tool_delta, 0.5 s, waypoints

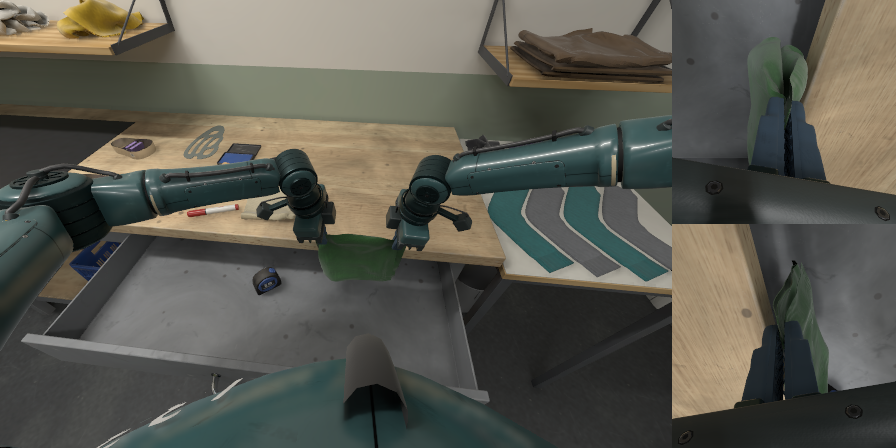R 137 464 393, -8 98 21, -8 20 -98, 4. L -31 464 408, 17 97 18, 10 -20 97, 3. Base. Head 6 46. Camera 1186, 0 72 70, 100 0 0

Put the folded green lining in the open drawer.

R506518569504500500499 L510483568496501501497 B500500500 E500500
